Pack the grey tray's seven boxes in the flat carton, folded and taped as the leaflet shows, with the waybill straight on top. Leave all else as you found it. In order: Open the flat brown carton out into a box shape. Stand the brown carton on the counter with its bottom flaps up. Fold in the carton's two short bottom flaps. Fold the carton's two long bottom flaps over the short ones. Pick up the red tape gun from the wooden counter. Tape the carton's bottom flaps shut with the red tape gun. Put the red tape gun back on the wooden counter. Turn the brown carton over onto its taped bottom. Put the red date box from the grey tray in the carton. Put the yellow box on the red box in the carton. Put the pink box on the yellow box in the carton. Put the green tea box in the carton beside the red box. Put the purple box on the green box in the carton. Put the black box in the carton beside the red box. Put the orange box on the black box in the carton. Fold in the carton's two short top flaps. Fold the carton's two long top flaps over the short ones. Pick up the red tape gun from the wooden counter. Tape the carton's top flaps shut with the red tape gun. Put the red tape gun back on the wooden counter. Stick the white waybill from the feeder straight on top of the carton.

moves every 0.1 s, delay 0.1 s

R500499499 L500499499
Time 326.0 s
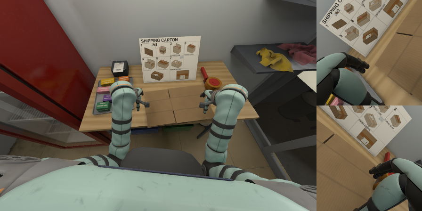C558 R564616328500600500509500600080t513490603i518589604m503590605e561624254 L482616331500600500491500400080t513510603i518411604m503411605e462624260

R499501501502490499500t500505501i500495501m500495500e526502497 L497506501501511501500e471504505
R499504504505474497500e568499492 L492517504502529501500e422503513
R500506502506464498500t500504501i500495501m500495500e584492488 L484521501503540500500e397493512
R500506496506461500500t500506500i500495500m500495500e564489485 L477518496502543499500e411485501
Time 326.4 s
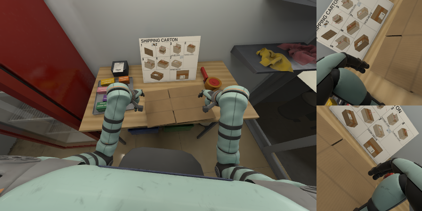C558 R564617329502600504490497599080t513493604i518585605m503586605e574624253 L480620333498600502471501404080t513510603i518411604m503410605e446625263

R502503488506461502500t500506500i500495500m500495500e542491483 L470508491502542495500e433483491
R506498482506461504500t500505500i500496500m500495500e532491483 L463495487504541491500e444481487
R511491476505462508500t500505500i500496500m500495500e532488484 L460479487506536487500e452479489
R517480472505465513500t500505500i500496500m500495500e535484485 L461463491507529485500e460478494
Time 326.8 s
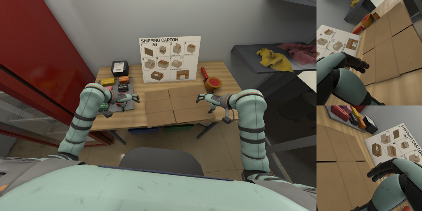C558 R565619324494599513432487572067t513500604i518579605m503580605e596620246 L466623329509599506416511446080t513510603i518411604m503410605e414618260

R515480478504475512500t500505500i500496500m500495500 L472467495506518488500
R508489491502489506500t500505500i500496500m500495500 L488484498
Rt500505500i500496500m500495500 L498495499500502499500
R500499499t500505500i500496500m500495500
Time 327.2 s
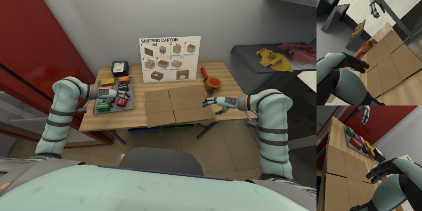C558 R569613317478597514416474548056t513505604i518574605m503574605e607615242 L457613327524597510409526467080t513510603i518411604m503410605e403612259

Rt500504500i500496500m500495500
Rt500504500i500495500m500495500 L499499499
Rt500504500i500495500m500495500
Rt500504500i500495500m500495500
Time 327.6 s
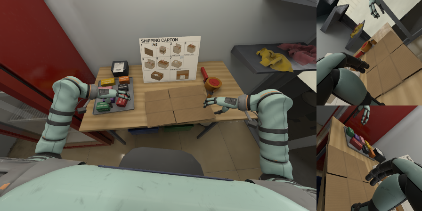C558 R569613317478597513416474548046t513510604i518569605m503568605e607615242 L457613327524597509409526467080t513510603i518411604m503410605e402611259

Rt500504500i500495500m500495500
Rt500504500i500495500m500495500
Rt500504500i500495500m500495500
R500498499t500504500i500494500m500495500
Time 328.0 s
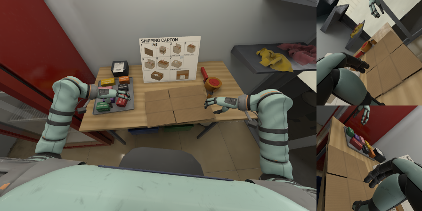C558 R569613317478597513416474548037t513514604i518564605m503563605e607615242 L457613327524597509409526467080t513510603i518411604m503410605e402611259

Rt500504500i500495500m500495500
Rt500504500i500494500m500495500
Rt500504500i500494500m500495500
Rt500504500i500494500m500495500
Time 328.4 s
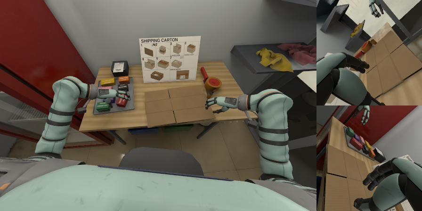C558 R569613317478597513416474549026t513518605i518558606m503557605e607615242 L457613327524597509409526467080t513510603i518411604m503410605e402611259

Rt500505500i500494500m500495500
Rt500505500i500494500m500495500
Rt500505500i500494500m500495500
Rt500505500i500494500m500495500
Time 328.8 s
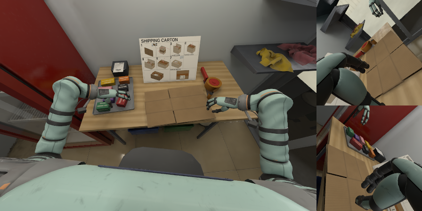C558 R569613317478597513416474548014t513524605i518550606m504551605e607615242 L457613327524597509409526467080t513510603i518411604m503410605e402611259

Rt500505500i500494500m500495500
Rt500505500i500494500m500495500
Rt500505500m500495500
Rt500505500 B500499501
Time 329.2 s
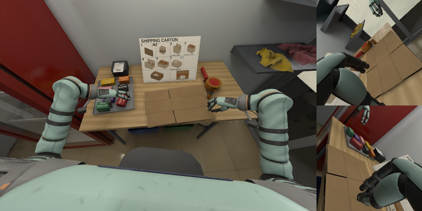C558 R569613317478597513416474548003t513529605i518544606m504546606e607615242 L457613327524597509409526467080t513510603i518411604m503410605e402611259

Rt500505500 B497492506
Rt500506500 B492480514
Rt500506498i500496499m500497499 B488467522
Rt502518492i499488495m500494497 B484456530
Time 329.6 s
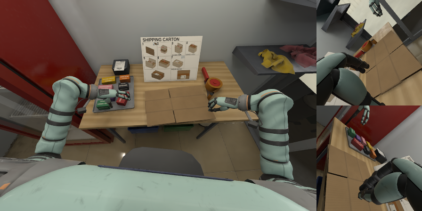C558 R571613316479597513416475549000t513534605i518543606m504542606e608615240 L458614326525596509409526467080t513510603i518411604m503410605e404611259

Rt501507497i499494498m500497499 B481449535
Rt500502500i499499500m500501500 B481445537
Ri497500500m500501500 B481445538
B482449535
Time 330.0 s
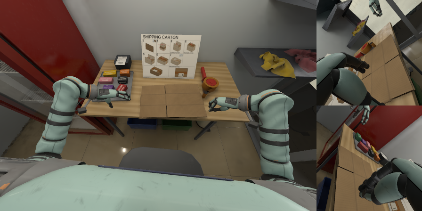C558 R570613317478597514416474548000t512536604i519542605m503540605e607615242 L457613327524597509409526467080t513510603i518411604m503410605e402611260

Rt501502499 B484456530
B488466523
R496498501500500500500 B493479515
Rt501503499i499497499
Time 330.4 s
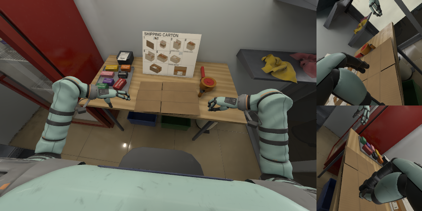C558 R569613318477596514417474548000t512535604i518542606m503541605e604615243 L456613328524597509409525467080t513510603i518411604m503410605e399611261

Rt501504499
Ri500497499m500499500
R499499500
Rt501503499i500498499
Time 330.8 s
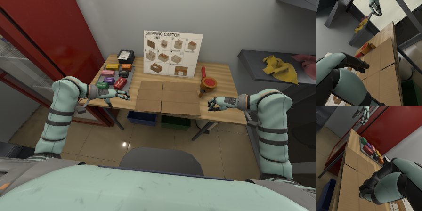C558 R569613317478597513416474548000t512535604i518542606m503541605e607615242 L457613327524597509409526467080t513510603i518411604m503410605e403611258

Rt501502499
hold
hold
hold
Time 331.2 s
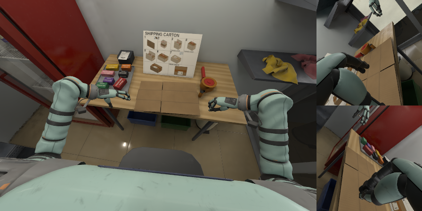C558 R569613317478597513417474548000t512534604i518540605m503541605e606615242 L457613327524597509409526467080t513510603i518411604m503410605e402611259

hold
hold
Ri501500500 Lt512493502i501495498m500498500
Rt501504499 Lt538470498i502485492m500488498
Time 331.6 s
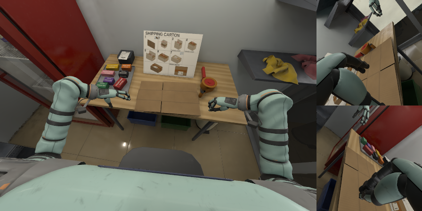C558 R569613317478597513416474548000t512534604i518540605m503540605e607615242 L457613327524597509409526467080t513510603i518411604m503410605e403611259

Lt550444484i503478487m500477493
Rt500502499i500501500 Lt537425467i504475481m500468485
Lt505427460
Ri500501500 Lt485449470m500486490
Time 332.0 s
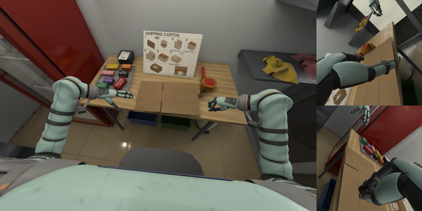C558 R569613317478597513417474548000t512534604i518540605m503540605e607615242 L457613327524597509409526467052t567451585i521388591m503383596e402611259

Rt500503499 Lm500492492
Ri500501500 Li500496496
Lt494497499
R503503508500504499500 L498505505500498501500
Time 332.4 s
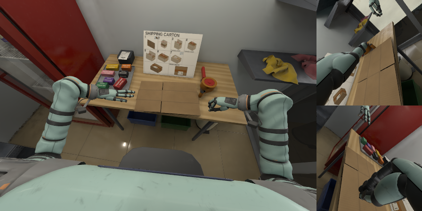C558 R569613317478597513416474548000t511534604i518540605m503540605e607615242 L457613327524597509409526467023t550414563i522383586m503373587e402611259

R509511526498511498500 L493517518499494502500i500499499
R512517541497516498500e483506522 L489527529499491502500i500500499
R514519546497518497500e479506526 L488530533499490503500
R514519546498519497500e480504526 L488530532499490503500
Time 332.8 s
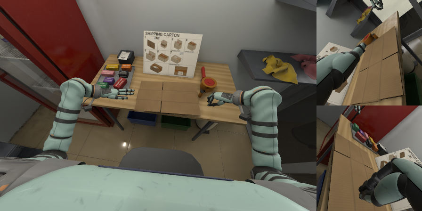C558 R574619331482597513426478563000t511534604i518540605m503540605e603617248 L454622337521597509412523458023t547413562i522382584m503372586e406614261

R514519545498519496500e480502526 L488530531499490503500i500501500
R514518545498519496500e481499528 L488530531499490504500i501497496
R514518545498520496500e482496529 L488530531499489504500
R512515536499516497500e486496523 L491524525500491503500
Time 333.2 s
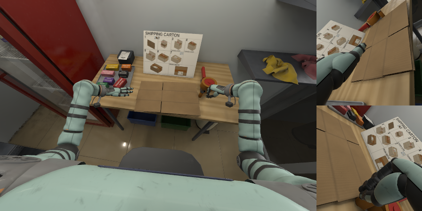C558 R580628351490599512446484582000t511534604i518540605m503540605e595617259 L448637351515598509418518445022t547413562i522384586m503372586e413616266

R506506517500508498500 L496511512
Li500497496
hold
R500498498
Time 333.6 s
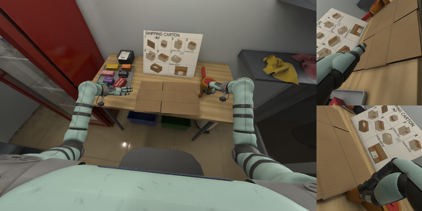C558 R582631357493599512454486588000t511534604i518540605m503540605e591616265 L446642355513599510421516440023t547413562i522382585m503372586e417617268

hold
hold
R501498500 L500498500
R501498500
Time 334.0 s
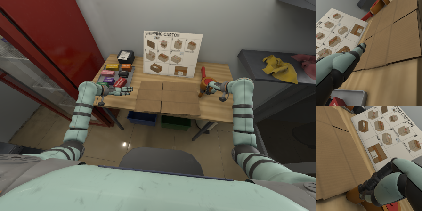C558 R582631358493599512454486588000t511534604i518540605m503540605e591616265 L446642356513599510421516440023t547413562i522382584m503372586e417617269

L500497499
hold
Li500501500
hold
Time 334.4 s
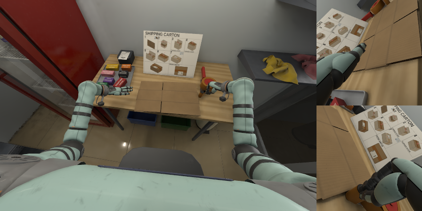C558 R583631358493599512454486588000t511534604i518540605m503540605e591616265 L446641356513599510421516440023t547413562i522382584m503372586e417617269

Li500497497
hold
hold
hold
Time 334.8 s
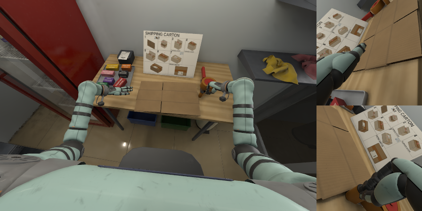C558 R583631358493599512454486588000t511534604i518540605m503540605e591616265 L446641356513599510421516440024t547413562i522381583m503372586e417617269

Li500500499
Li500500499
hold
Rt500503498 Li500501500
hold
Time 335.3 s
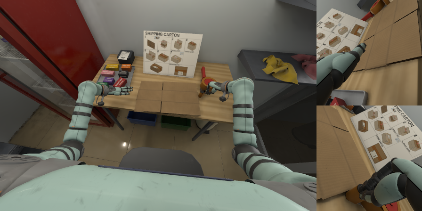C558 R583631358493599512454486588000t511534604i518540605m503540605e591616265 L446641356513599510421516440023t547413562i522382585m503372586e417617269

Li501497496
R500510498 L500504498
R501528497i501502500 L499513497
R502538497 L499519497i500497496
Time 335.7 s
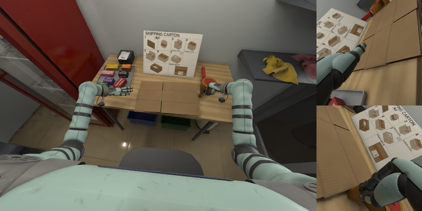C558 R583635358493599512454486588000t511533603i518540605m503540605e591616265 L446643356513599510421516441023t547413562i522382585m503372586e417617269

R502540497 L499520497
R501533497 L499519497500499501500i500501500
R501521498 L499519497
R500513498e494502500 L498520497500500500500i500497497e509504498
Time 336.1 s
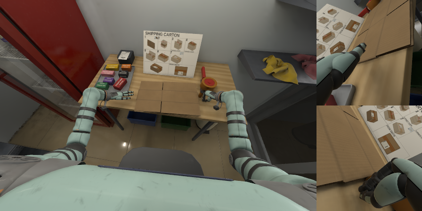C558 R583651357493599512454486588000t511534603i519540605m503540605e589619261 L446652355512599510422516440023t547413562i522383586m503372586e420619267

R500511498 L498520497
R500507499 L499514498
R500505499t501510497i499497498m501497498
Rt503523490i498487493m501493496 L501500500i500500499
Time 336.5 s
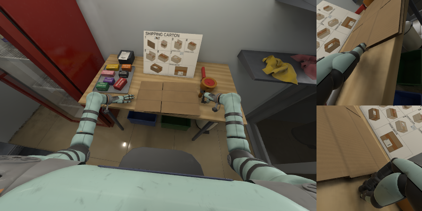C558 R584654357493599513454486588000t511535603i519540605m503541605e588619262 L445660355513599510422516440024t547413562i522380583m503372586e423620266

Rt506533480i497479487m501489493 Li500500499
Rt507533480i498480487
Rt507530481 Li500501500
R500503499 L501499500
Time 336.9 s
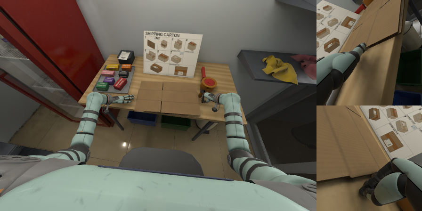C558 R583655357494599513454486588000t511540602i517536603m504540603e587619261 L445660354513599510422516440023t547413562i522382585m503372586e423620266

R497500500 L504504501i501497496
R493497500t507529481i498482488 L507509502
R492497501t507530481i498481488 L508508501
R492497500 L508503499i500497496
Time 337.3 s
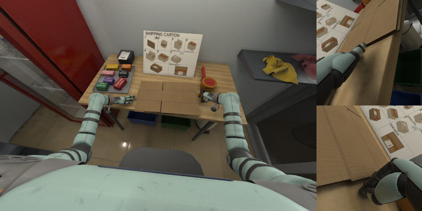C558 R581654357494599512454486588000t511540602i517537603m504541604e586619261 L447663355513599510422516440024t547413562i522381584m503371585e424620266

R491497499 L505501498
R491497499 L503501498i500499497m501501502
R492497500 L503500499
R490496501 Li503498497
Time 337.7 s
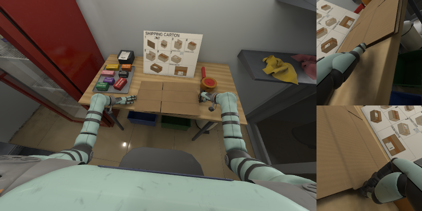C558 R578654358494599512454486588000t511541602i517536603m504541604e585620261 L449664355513599511422517440025t547413562i519381583m503370584e425621266

R488494501t506526483i499485490m500490494 Li504498496m501501501
R487490501t504520489i500490495m500493496e502500501 L503501499i505497495m501500500
R487485501t503512493i501496498m499495498e507498501 Li511497495
R488480500t502504497i502501501m498498499e505498503 Li514496494m504500500
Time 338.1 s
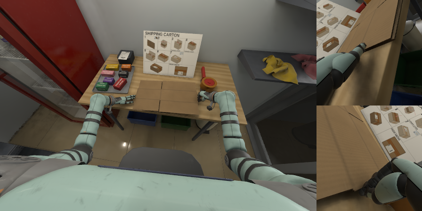C558 R575651358494599512454486588000t509540602i516535603m503542605e585620261 L448663355514598511424518438023t547413562i511382584m500371585e425621266

R488476500t502497500i503507503m499501501 Li516496494
R490473501t501498500i504511505m500501501 Li517496493m505500500
R490471501t504514494i503503502m501496498 Li519496492m506501501
R492473500t506527486i501494496m503490494 Li519496491m506501501
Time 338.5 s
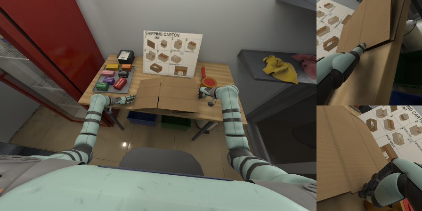C558 R573641358494599512454486588000t509537602i517530601m502543606e587619263 L448663355514598511424518437024t547413562i513381583m501371585e425621266

R494484500t508531481i500490493m502487492 Li517498493m506502501
Ri500492494 Li514493489
R497498499t507527482i499489493m503485492 Li514493489m502503503
Rt507528482i499490493m501486492 Li514493493
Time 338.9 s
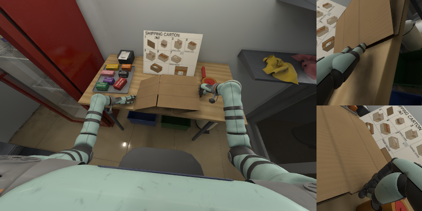C558 R572635358494599512455486588000t510541601i516529599m504542605e588618264 L448664355514599510423517438023t547413562i521384581m506370584e425621266

R494497499m500487492 Li514492491m500503503
R488489500i499489492m501485492 Li513493493
R481481501i498489492 Li512494492m499503503
R476479501 Li512494492m498504505
